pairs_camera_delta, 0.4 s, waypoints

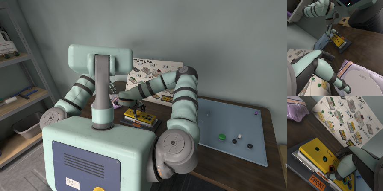R -27 112 854, 8 85 53, 52 -49 70, 51, tips 12 9 105, 17 73 105, 3 74 106. L -241 -33 992, 10 85 51, -88 -17 45, 81, tips 13 10 103, 18 -89 104, 3 -90 105. Base. Camera 1342, -9 -85 -52

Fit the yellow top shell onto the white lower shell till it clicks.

R: position x=+0 y=+4 z=+2 grip=-14 thumb thumb_x=+3 thumb_y=+40 thumb_z=-13 index index_x=+0 index_y=-28 index_z=-5 middle middle_x=+0 middle_y=-17 middle_z=-3 | L: position x=+0 y=+0 z=+0 | base forward=+0 left=+0 turn_left=+0.0
